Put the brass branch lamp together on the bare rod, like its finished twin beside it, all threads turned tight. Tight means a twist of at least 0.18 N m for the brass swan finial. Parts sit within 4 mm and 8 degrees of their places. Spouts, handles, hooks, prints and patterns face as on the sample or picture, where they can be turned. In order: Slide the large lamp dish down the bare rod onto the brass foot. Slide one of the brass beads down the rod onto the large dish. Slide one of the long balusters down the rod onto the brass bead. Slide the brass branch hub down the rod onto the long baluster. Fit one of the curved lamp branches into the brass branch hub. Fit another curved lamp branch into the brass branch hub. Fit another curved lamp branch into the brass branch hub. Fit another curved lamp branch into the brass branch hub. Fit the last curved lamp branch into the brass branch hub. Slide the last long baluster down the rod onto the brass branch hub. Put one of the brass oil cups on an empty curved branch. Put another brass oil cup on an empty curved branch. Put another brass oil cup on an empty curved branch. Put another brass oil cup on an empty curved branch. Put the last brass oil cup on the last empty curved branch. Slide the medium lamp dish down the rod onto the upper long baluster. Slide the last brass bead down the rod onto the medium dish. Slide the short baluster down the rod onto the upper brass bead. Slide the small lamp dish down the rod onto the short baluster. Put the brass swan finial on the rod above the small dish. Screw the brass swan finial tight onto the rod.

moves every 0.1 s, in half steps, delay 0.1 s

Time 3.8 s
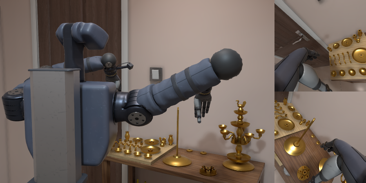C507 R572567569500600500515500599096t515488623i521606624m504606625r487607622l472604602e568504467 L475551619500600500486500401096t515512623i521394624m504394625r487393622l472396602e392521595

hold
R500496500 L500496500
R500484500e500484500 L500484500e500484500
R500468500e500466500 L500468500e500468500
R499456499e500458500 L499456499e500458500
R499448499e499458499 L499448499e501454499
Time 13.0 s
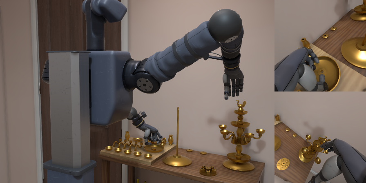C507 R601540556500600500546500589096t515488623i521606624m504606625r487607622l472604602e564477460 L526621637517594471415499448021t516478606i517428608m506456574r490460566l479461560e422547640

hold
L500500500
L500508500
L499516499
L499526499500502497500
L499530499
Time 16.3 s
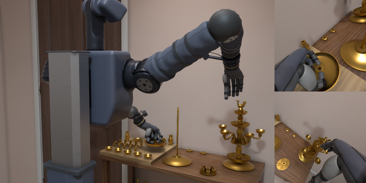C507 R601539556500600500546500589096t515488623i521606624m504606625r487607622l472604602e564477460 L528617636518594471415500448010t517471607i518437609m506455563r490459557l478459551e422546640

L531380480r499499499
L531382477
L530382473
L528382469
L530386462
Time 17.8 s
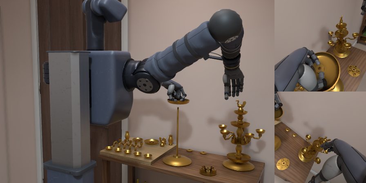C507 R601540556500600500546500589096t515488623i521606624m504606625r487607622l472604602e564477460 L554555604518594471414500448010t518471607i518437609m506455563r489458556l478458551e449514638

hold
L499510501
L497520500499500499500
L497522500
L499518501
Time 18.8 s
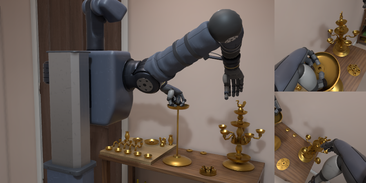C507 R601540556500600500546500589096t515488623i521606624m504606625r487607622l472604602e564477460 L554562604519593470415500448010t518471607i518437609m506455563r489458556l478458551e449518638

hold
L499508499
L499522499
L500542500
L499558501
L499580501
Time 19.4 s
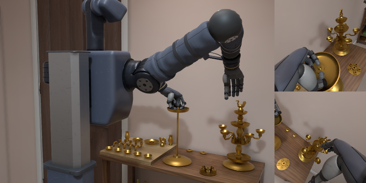C507 R601540556500600500546500589096t515488623i521606624m504606625r487607622l472604602e564477460 L554569604519593470414500448010t518471607i518437609m506455563r489458556l478458551e449523638

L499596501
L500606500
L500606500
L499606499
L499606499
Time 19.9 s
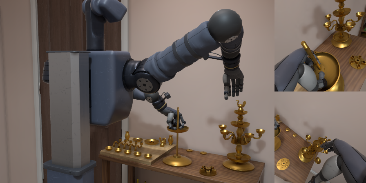C507 R601540556500600500546500589096t515488623i521606624m504606625r487607622l472604602e564477460 L554594604519593470414500448010t518471607i518437608m506455563r489458556l478458551e449536635

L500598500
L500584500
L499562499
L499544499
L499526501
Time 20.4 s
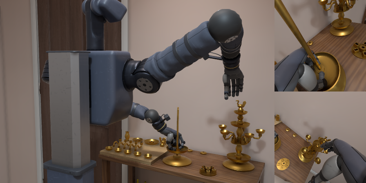C507 R601540556500600500546500589096t515488623i521606624m504606625r487607622l472604602e564477460 L554619604519593470414500448010t518471607i518437608m506455563r489458556l478458551e450550629

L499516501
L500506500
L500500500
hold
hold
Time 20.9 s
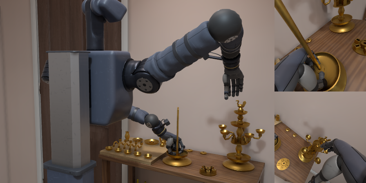C507 R601539556500600500546500589096t515488623i521606624m504606625r487607622l472604602e564477460 L554624604519593470414500448010t518471607i518436608m506455563r489458556l478458551e450553627

L500500500t499495497i501506497
Lt501500500i500501500
Lt500502500i500499500
Lt500503501i500497500
Lt499504500i499496500
Lt499506501i499494500m500501503r500501502l500501501
Lt499506500m500500506r501503503l501503503
Lt499505499i500497499m500500506r500501506l500501504
Lt498504499m500500506r500500504l501501503
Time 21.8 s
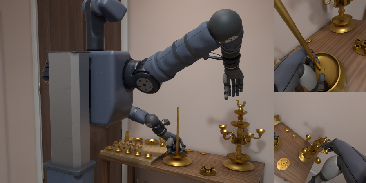C507 R601540556500600500546500589096t515488623i521606624m504606625r487607622l472604602e564477460 L554623604519593470415500448019t518476607i517430608m506456566r490459558l478460552e450553627

Lm500501505r500500503l500499504
Lm500501504r500500502
L496502499t498504500i500501500r500500502l500500503
L496496499m500500501r500500502
L496484499r500500502
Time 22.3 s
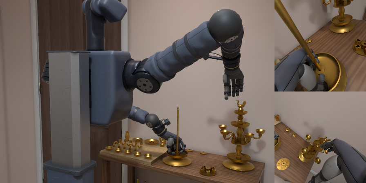C507 R601540556500600500546500589096t515488623i521606624m504606625r487607622l472604602e564477460 L554623604519593470415500448019t517477606i517429607m506457574r490460563l478460558e451552627

L494472500501500499500t499504501r500500502
L490464504t501500501l501501501
L475458511503500500500t501497500
L453456521506500503500t501496500
L429452531506500506500
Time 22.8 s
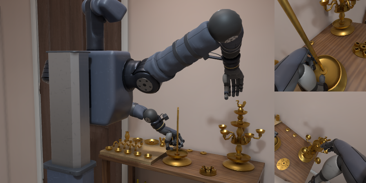C507 R601540556500600500546500589096t515488623i521606624m504606625r487607622l472604602e564477460 L551616605519594471415501448021t516479606i517430607m506457574r490460566l479461560e447548631

L412444539507500507500
L404440542510500507500
L402440544511498509500
L402440544511498509500
L404440542513500510500
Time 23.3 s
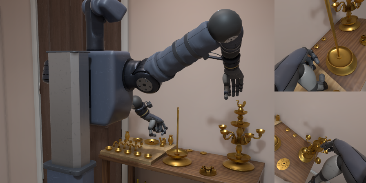C507 R601539556500600500546500589096t515488623i521606624m504606625r487607622l472604602e564477460 L528601616514597480415501447019t517477606i517430607m506457574r490460566l479461560e427536643

L404440542513500510500
L402440544513500510500e411430507
L402440544511500511500
L402438544511500511500
L408444541510500510500
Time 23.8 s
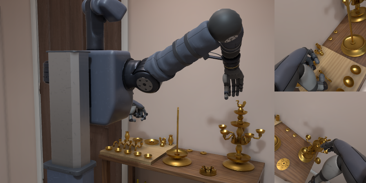C507 R601539556500600500546500589096t515488623i521606624m504606625r487607622l472604602e564476460 L501584628506599492416501446019t517477606i517430607m506457574r490460566l479461560e402518646

L419452538508500509500
L438464531507500507500
L460476520504500504500
L480488511
L493494504501500501500
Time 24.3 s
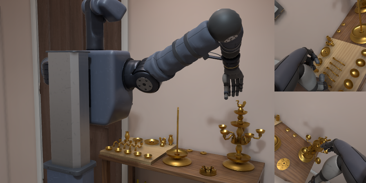C507 R601539556500600500546500589096t515488623i521606624m504606625r487607622l472604602e564476460 L482572638500600499416500446019t517477606i517430607m506457574r490460566l479461560e382510640

hold
hold
hold
R499500501
R497504506500498500500
R491510514499496501500
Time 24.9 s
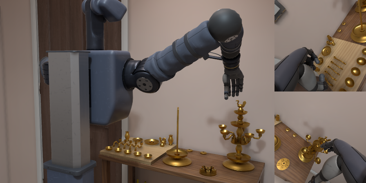C507 R601540556500600500546500589096t515488623i521606624m504606625r487607622l472604602e564477461 L481571638500600500416500446019t517477606i517430607m506457574r490460566l479461560e381509640

R487516524499492504500e527524513
R480522534500490506500e537536517
R476526541500488506500e542540523 L501500501
R470530547499486507500e548546528
R463534551500486508500e551558531
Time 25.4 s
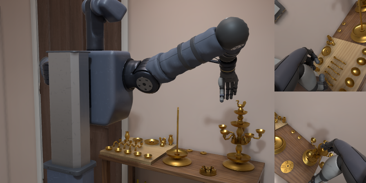C507 R596544563496600499539502592096t515488623i521606624m504606625r487607622l472604602e572483464 L481571638500600500416500446019t517477606i517430607m506457574r490460566l479461560e381510640

R460536554503486508500e549568533
R456536555504486510500e548580537
R457534554506488511500
R457532551508492514500
R460532548510496516500
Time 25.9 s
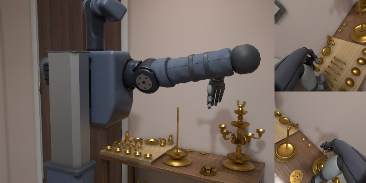C507 R585554578487599500526503596096t515488623i521606624m504606625r487607622l472604602e585503474 L481571638500600500416500446019t517477606i517430607m506457574r490460566l479461560e381510640

R463530542510500516500e514610534
R469528537510504516500e504612530
R476528530510508516500e493610527
R480524525508510517500e486604523
R487524518508514517500e476596518
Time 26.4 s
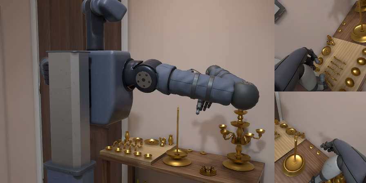C507 R575562590473596510527498596096t515488623i521606624m504606625r487607622l472604602e588533483 L481572638500600500416500446019t517477606i517430607m506457574r490460566l479461560e381510640

R493524513507516516500e470588513
R497524506506516517500e467578510
R500522503504514516500e467568507
R503520500503514511500e469556506
R501518499501512510500e472542503
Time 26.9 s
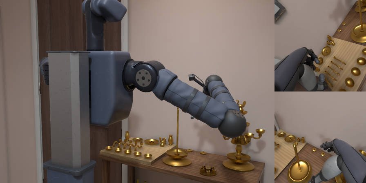C507 R573568593460589520541498591096t515488623i521606624m504606625r487607622l472604602e580556486 L481572638500600500416500446019t517477606i517430607m506457574r490460566l479461560e381510640

R500514497501510507500e479530501
R501508499500506503500e487518501
R501504499499502501500
hold
hold
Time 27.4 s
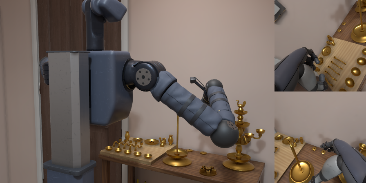C507 R573571593456587524548500588096t515488623i521606624m504606625r487607622l472604602e575564487 L481571638500600500416500446019t517477606i517430607m506457574r490460566l479461560e381510640

hold
hold
Ri499500500m500491500r500498500
Ri497500500m500470494r500475500l501490505
Ri495500500m501448474r501445484l504460505
Ri495500500m502451454r502442458l507438483
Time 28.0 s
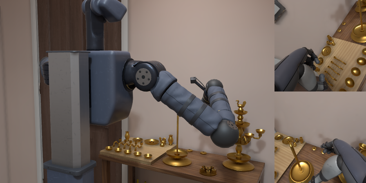C507 R573572593456587524548500588091t515488623i519606624m504583622r487588622l473597606e575563487 L481571638500600500416500446019t517477606i517430607m506457574r490460566l479461560e381510640

Rm502473459r502465448l506450456
Rm501492477r501489468l503479457
Rl500499478
Rr501500498l500501494
Rr501500498l501500498
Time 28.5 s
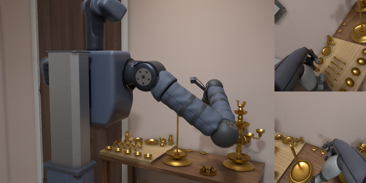C507 R573572593456587524548500588072t515488623i515605624m506544575r490540570l479539563e575563487 L481571638500600500416500446019t517477606i517430607m506457574r490460566l479461560e381510640

Rr500500498l501500498
Rr500500498l500500498
Rr500500498
Rl500500499
hold
Rr500501499
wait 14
Re489520511
Re474544525
Re467552535
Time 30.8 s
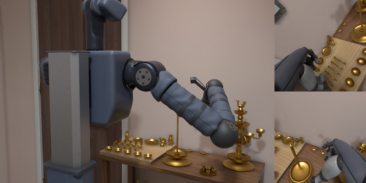C507 R573572593456587524548500588072t515488623i515605624m506544575r490540566l479539560e574565488 L481571638500600500416500446019t517477606i517430607m506457574r490460566l479461560e381510640

Re465550538
Re463548542
R500500500500500500500e467540541
Re483522523
hold
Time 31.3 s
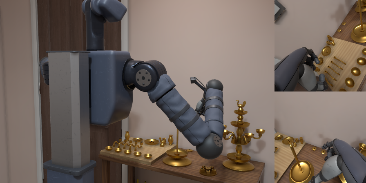C507 R573572593456587524548500588072t515488623i515605624m506544575r490540566l479539560e565578498 L481571638500600500416500446019t517477606i517430607m506457574r490460566l479461560e381510640

hold
hold
R492508500500506500500
R483518500500512500500t500502501i500499501
R469534497500522500500
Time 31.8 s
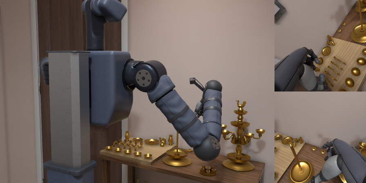C507 R572573593457587525551500586072t515488623i515605624m506544575r490540566l479539560e564580499 L481571638500600500416500446019t517477606i517430607m506457574r490460566l479461560e381510640

R458548497500534500500t500503501i500497501
R446558497500542500500t500508502i500494502m500500499r500500499l500500499
R438566497500548500500t500504501i500498501r499500500
R434568498500550500500t500507502i500494502m500500499r500500499
R435564500500550500500t500501499i500500499m500500501r500500501
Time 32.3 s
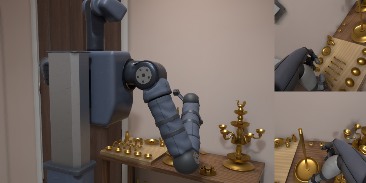C507 R559588593468586539578501562061t515495625i515599626m506544574r490540566l479539559e544590493 L481571638500600500416500446019t517477606i517430607m506457574r490460566l479461560e381510640

R438558503499550499500t500505501i500497501m501500500r500500499
R441554506499550499500t500517501i500484502m500500497r500500497l500501498e395514503
R442544510500548497500t500499500i500498500m500500499r500500501l500501500e432506506
R446536514500544497500t500509500i500490500m500500499r500500499l500500499e453506518
R452526520500542500500t500492498i500514497m500500502r500500502l500500502e470508538
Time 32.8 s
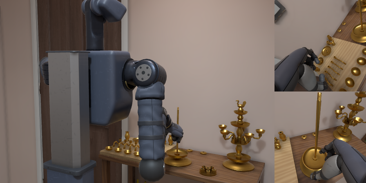C507 R542602595489587549598500521046t515504626i515586628m506544573r490540565l478540558e515596493 L481571638500600500416500446019t517477606i517430607m506457574r490460566l479461560e381510640

R456516527500540500500t500496498i500508497e483508554
R465506535500536500500t500496499i500506497e486508571
R473500544500536500500t500502499i500498497e487506583
R483498557499536501500t500504497i500499497e500502599
R496498566499534501500t500504496i500496493e517496608
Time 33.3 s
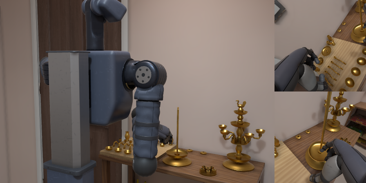C507 R533605604508586550599500484048t516503624i515589625m506544574r490540566l478539560e509598508 L481571638500600500416500446019t517477606i517430607m506457574r490460566l479461560e381510640

R517504574500530500500t500506493i500495494e539490608
R539512579500528500500t500511501i500489501m500500498r500500498l501500498e558482603
R561524578500522500500t499500500i500499497m500500501r500500499l501500500e562474588
R576532571500518500500t500501494i500499492m500500501r500500501e554472568
R585538562500514503500t500500490i500502492m500500501r500500501e541476555
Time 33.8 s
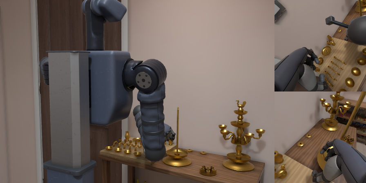C507 R543609625521586545591499459036t515511621i515581619m506544574r490540565l479539559e520594536 L481571638500600500416500446019t517477606i517430607m506457574r490460566l479461560e381510640

R589542558500510503500t500502492i500498493e532476547
R592546555500506500500t500504495i500498498e531474542
R593548551500504500500t500507500i501492498m500500498r500500498l500500498e531472542
R585544543501504501500t500501497i500498497m500500499r499500500l500499500e530472541
R571538537501504501500t500501500i500498499r500500499l500500499
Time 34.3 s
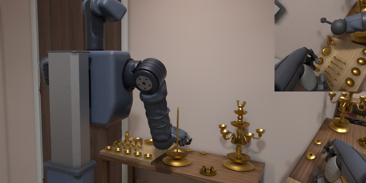C507 R568621641525587543587500451028t516517611i516576610m506544573r490540565l479539559e529587551 L481572638500600500416500446019t517477606i517430607m506457574r490460566l479461560e381510640

R551526526t500507498i501494498m500500498r500501498l500500498
R530516516500500500500t500499500i500500499m500500501r500500501l500500501
R514510506t501507495i501495496m500500499r500500499l500500499
Rt500496497i499505499m500500502r500500502l500500501
Rr500500501
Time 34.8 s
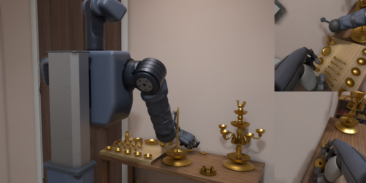C507 R578626646525587543586500449022t516521607i517573606m506544573r490540565l478539558e533581558 L481571638500600500416500446019t517477606i517430607m506457574r490460566l479461560e381510640

Ri499505501
hold
R499508499
R497516497
R496526499
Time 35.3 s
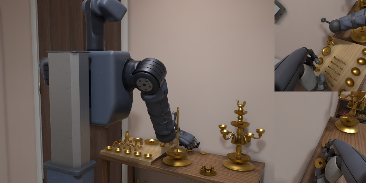C507 R578627645525587543586500449029t516516607i516578607m506544574r490540566l478539559e533581558 L481571638500600500416500446019t517477606i517430607m506457574r490460566l479461560e381510640

R499530501
R500526500
R500516500
R499508499
hold
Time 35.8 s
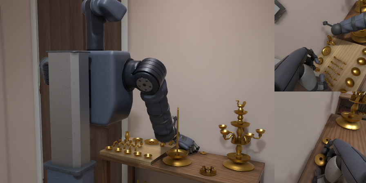C507 R577633645525587543586500449029t516517607i516578607m506544574r490540566l478539559e532581559 L481571638500600500416500446019t517477606i517430607m506457574r490460566l479461560e381510640

R501504499t500499500
Rt500505500i500495501
hold
Ri500495500
R500504500t500503500i500495500
Ri500495500
